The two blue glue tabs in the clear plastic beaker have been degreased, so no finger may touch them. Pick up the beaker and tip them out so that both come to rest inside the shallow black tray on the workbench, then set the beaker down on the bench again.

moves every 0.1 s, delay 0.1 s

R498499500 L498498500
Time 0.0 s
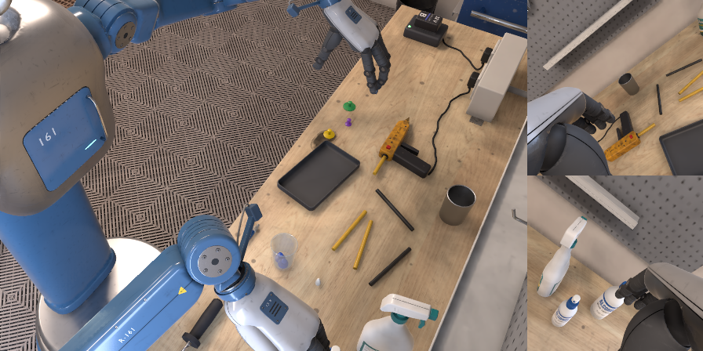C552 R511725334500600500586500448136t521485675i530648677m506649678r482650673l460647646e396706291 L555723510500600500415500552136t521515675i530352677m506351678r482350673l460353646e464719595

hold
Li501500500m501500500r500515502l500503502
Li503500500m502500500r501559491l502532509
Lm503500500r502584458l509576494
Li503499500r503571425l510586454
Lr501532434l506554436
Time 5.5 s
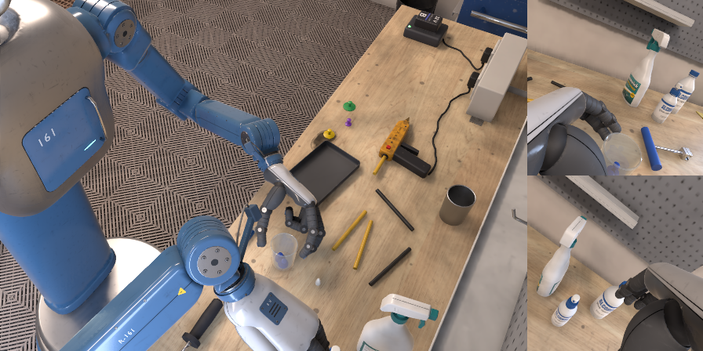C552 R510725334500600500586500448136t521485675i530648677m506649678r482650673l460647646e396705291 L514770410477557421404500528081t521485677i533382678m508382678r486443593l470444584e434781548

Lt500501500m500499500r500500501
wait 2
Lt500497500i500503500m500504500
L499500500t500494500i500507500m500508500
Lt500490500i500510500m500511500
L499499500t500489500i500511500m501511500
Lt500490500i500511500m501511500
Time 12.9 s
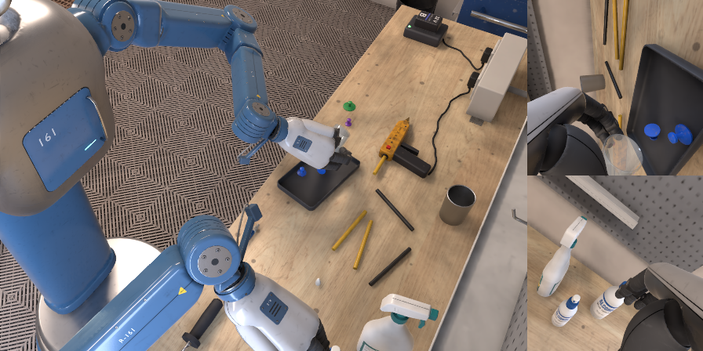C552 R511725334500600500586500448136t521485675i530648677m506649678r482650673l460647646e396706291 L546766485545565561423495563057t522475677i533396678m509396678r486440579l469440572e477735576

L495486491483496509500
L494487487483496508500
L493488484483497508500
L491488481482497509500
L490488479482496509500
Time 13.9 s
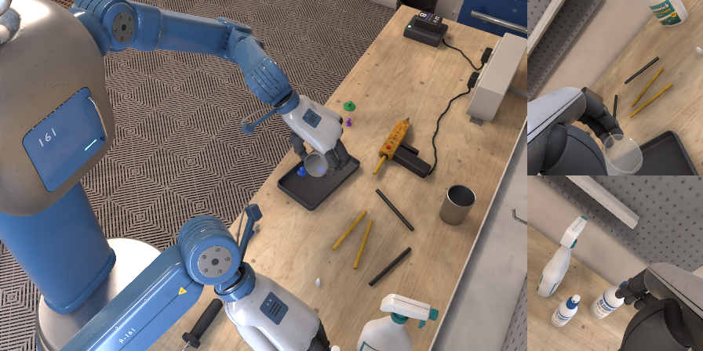C552 R511725334500600500586500448136t521485675i530648677m506649678r482650673l460647646e396706291 L536757462514598511414506551057t522475677i533396678m509396678r486440579l469440572e474746568

L484494465482496508500
L483495464482496509500
L482496463482497509500
L482498463483497509500
L482499464483496509500
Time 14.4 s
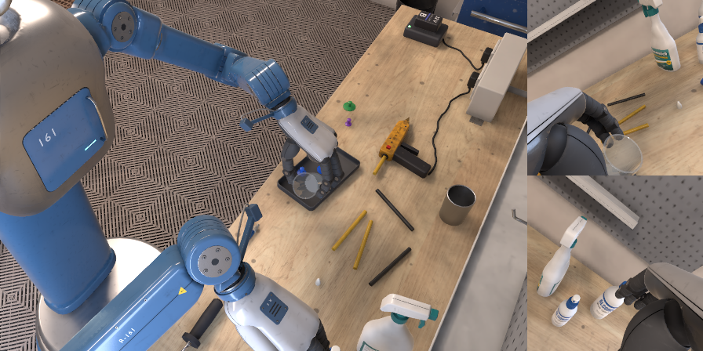C552 R511725334500600500586500448136t521485675i530648677m506649678r482650673l460647646e396706291 L528755441498598479410508544057t522475677i533396678m509396678r486440579l469440572e470761555

L483501465482496508500
L484503466482496508500
L484506468482497508500
L485508471482497509500
L487511475482496509500
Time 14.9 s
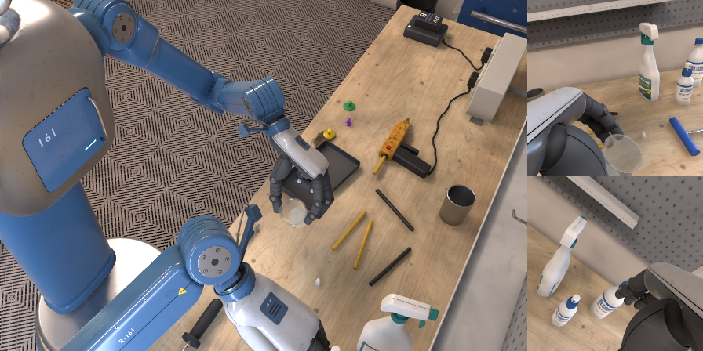C552 R510725334500600500586500448136t521485675i530648677m506649678r482650673l460647646e396706291 L519756422486585450407506536057t522475677i533396678m509396678r486440579l469440572e456775543

L489513478482496509500
L491516483483496508500
L493517489484496507500
L496517495486496506500
L498515499489497505500
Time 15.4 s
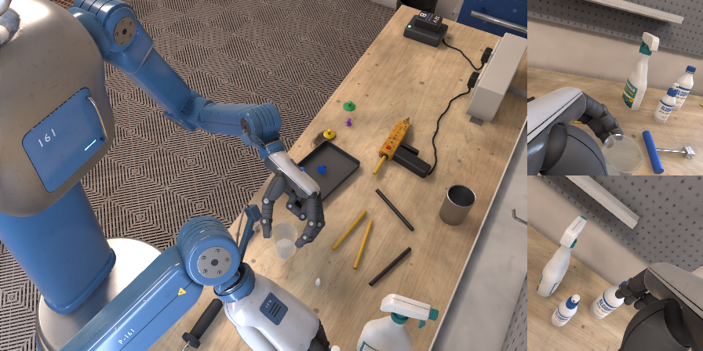C552 R510725334500600500586500448136t521485675i530648677m506649678r482650673l460647646e396706291 L514763411478564426404502529057t522475677i533396678m509396678r486440579l469440572e435785538

L498515500494498503500
L499514501
L499511501
L499508500
hold
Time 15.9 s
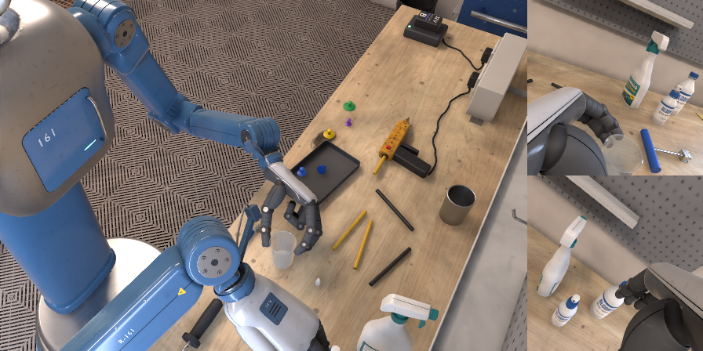C552 R510725334500600500586500448136t521485675i530648677m506649678r482650673l460647646e396706291 L514770410478557421404500527057t522475677i533396678m509396678r486440579l469440572e428786539

hold
L499499501
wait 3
Lt500495499i500502499m500502499
Lt499500500i500501500m500501500
Lt500501500i500499500m500499500
hold
Lt500501500i500499500m500499500
Li500498500m500498500
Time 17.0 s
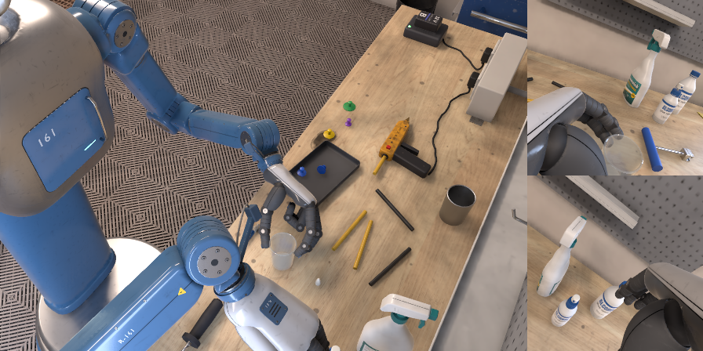C552 R510725334500600500586500448136t521485675i530648677m506649678r482650673l460647646e396706291 L514771410478558421404500527060t521477677i533394678m509395678r486440579l469440572e427786539

Lt500505500i500495500m500495500r500500501l500500501
Lt500507500i500492500m500490500r500503504l500500504
Lt500505500i500493500r500502509l501503507
Lr500501506l501502504
Li500498500r500501504l501503506
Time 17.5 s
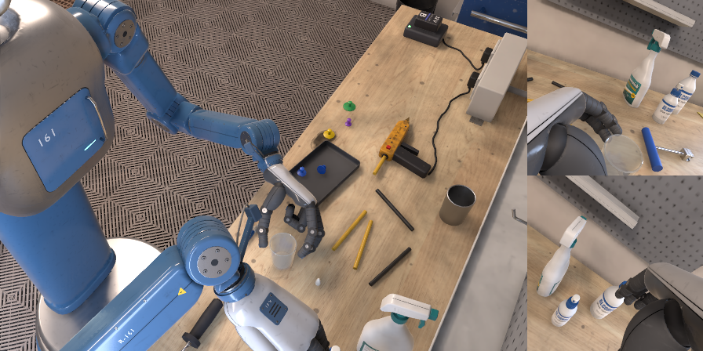C552 R510725334500600500586500448136t521485675i530648677m506649678r482650673l460647646e396706291 L514771410478558421404500527076t521483677i534386678m509385678r486442587l469443578e427786539

Lr500500503l501502504
L500496504t500502500i500497500m500498500l501502504
L502492509t500505500i500494500m500494500r500500503l500500503
L504485517t500509500i500491500m500491500r500500503l500500502
L506477524t500511500i500490500m500489500r500500503
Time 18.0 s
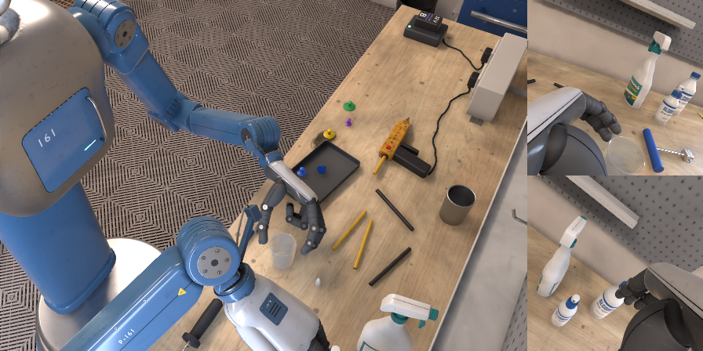C552 R510725334500600500586500448136t521485675i530648677m506649678r482650673l460647646e396706291 L515768414478558421404500527087t521487677i534379678m509379678r486443591l469445584e429785542

L507468529t500511500i500489500m500489500
L509462531t500511500i500489500m500489500
L508460529t500511500i500489500m500490500r500500501
L507462524t500511500i500490500m500490500
L505469518t500510500i500494501m500489500
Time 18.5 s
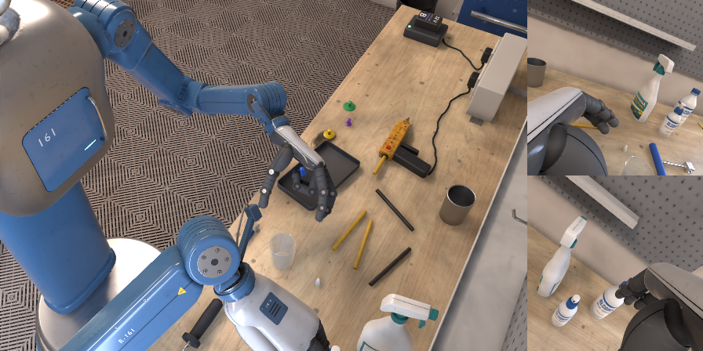C552 R510725334500600500586500448136t521485675i530648677m506649678r482650673l460647646e396706291 L519750429479558421404501526123t521506677i534361678m509362678r486443594l469445584e437778552

L503477513t501510498i500494500m500489499
L501486507i500494499
L500492503t500504499i500494498m500496500
L499497500
hold
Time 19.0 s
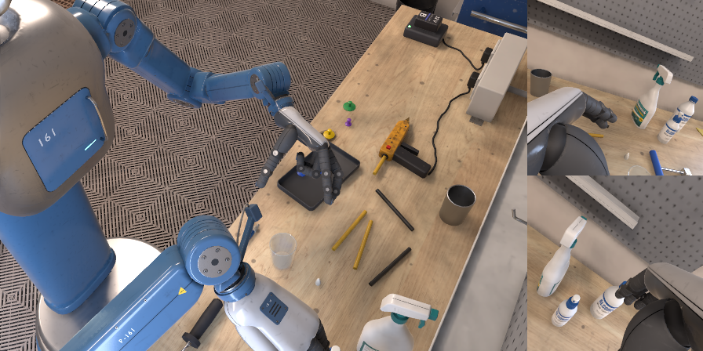C552 R510725334500600500586500448136t521485675i530648677m506649678r482650673l460647646e396706291 L521743432478558421404500527136t521516675i534352677m509350678r486443594l469445584e442775555

hold
hold
hold
hold
hold
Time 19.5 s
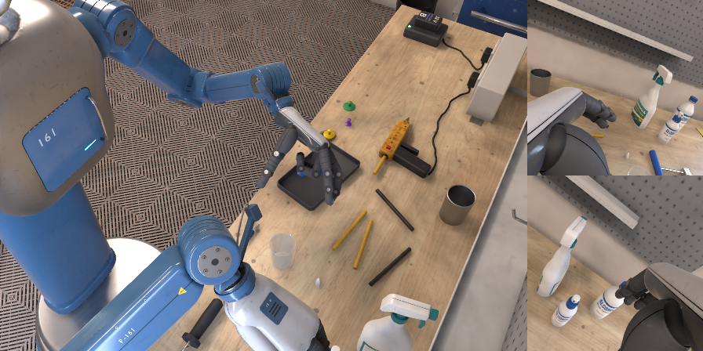C552 R511725334500600500586500448136t521485675i530648677m506649678r482650673l460647646e396706291 L521744432478558421404500527136t521516675i534351677m509350678r486443594l469445584e441775555

hold
hold
hold
hold
hold
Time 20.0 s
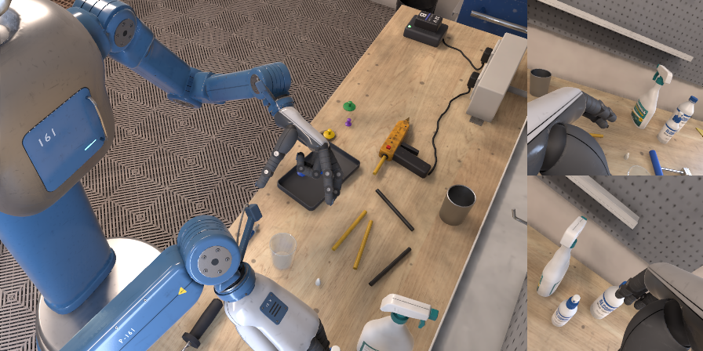C552 R511725334500600500586500448136t521485675i530648677m506649678r482650673l460647646e396706291 L521744432478558421404500527136t521516675i534351677m509350678r486443594l469445584e441775555

done
